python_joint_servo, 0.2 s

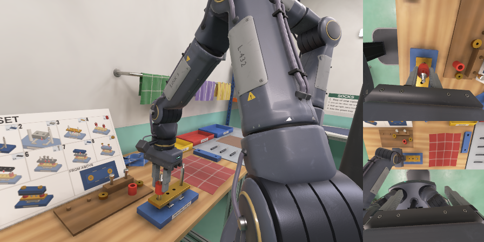R joints -26 1 20 79 -16 114 41, 283 -126 485, 0 0 -100, 0 -100 0, 110. L joints -56 44 -35 110 9 41 104, 388 29 100, 0 0 -100, 100 -9 0, 28. Torso joints 513. Base. Camera 87 443 406, 50 -84 -20, -84 -53 9
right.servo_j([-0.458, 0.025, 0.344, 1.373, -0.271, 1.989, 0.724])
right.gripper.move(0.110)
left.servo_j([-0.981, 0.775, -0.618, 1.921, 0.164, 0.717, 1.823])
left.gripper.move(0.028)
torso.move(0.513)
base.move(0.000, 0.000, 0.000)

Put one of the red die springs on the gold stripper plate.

left.servo_j([-0.975, 0.785, -0.613, 1.925, 0.169, 0.703, 1.820])
left.gripper.move(0.001)
